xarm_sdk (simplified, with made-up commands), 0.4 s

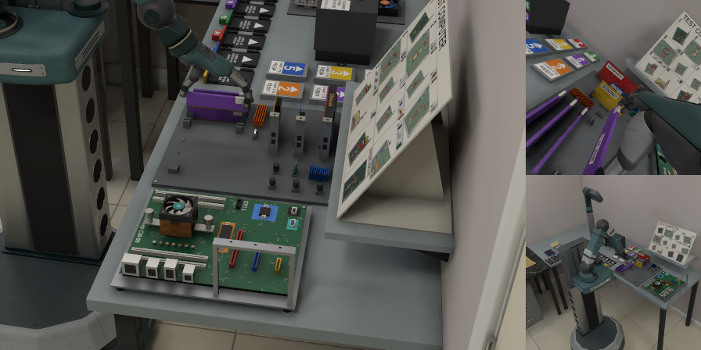R 31 474 96, -3 0 -100, 2 100 0, 96, tips 16 -23 116, 21 121 115, 4 113 119. Base. Camera 1517 801 1040, -79 -12 -60, -16 99 2
arm.set_servo_cartesian([31.3, 474.4, 96.0, 179.9, -2.0, 178.7])
arm.set_gripper_position(850)
arm.move_thumb(15.5, -23.4, 115.9)
arm.move_index(21.4, 121.4, 114.6)
arm.move_middle(4.2, 113.1, 118.6)
base.move(0.0, 0.0, 0.0)

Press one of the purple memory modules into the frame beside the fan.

arm.set_servo_cartesian([31.4, 474.3, 96.0, 179.9, -1.9, 178.6])
arm.move_thumb(15.5, -14.4, 119.9)
arm.move_index(20.3, 103.9, 121.4)
arm.move_middle(4.2, 113.8, 118.8)
base.move(100.7, 0.1, 0.1)
